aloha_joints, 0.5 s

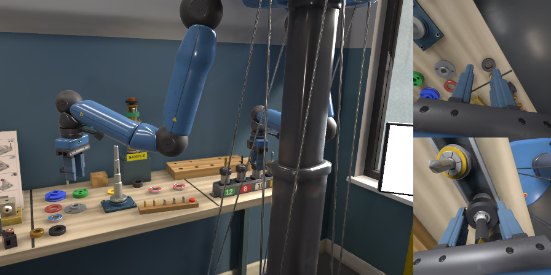R joints 8 -27 123 0 -96 -74, 269 -242 102, 0 0 -100, -91 41 0, 49. L joints 45 7 107 0 -115 -9, 351 490 190, 0 -1 -100, -59 81 0, 30. Torso joints 826. Base. Camera -647 768 548, 76 -60 -24, -62 -79 2
[0.793, 0.128, 1.873, 0.004, -2.005, -0.160, 0.32, 0.143, -0.465, 2.142, 0.002, -1.677, -1.289, 0.52, 0.826, 0.000, 0.000, 0.000]

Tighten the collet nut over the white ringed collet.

[0.793, 0.128, 1.872, 0.004, -2.005, -0.160, 0.32, 0.141, -0.465, 2.142, 0.000, -1.675, -0.218, 0.41, 0.826, 0.000, 0.000, 0.000]
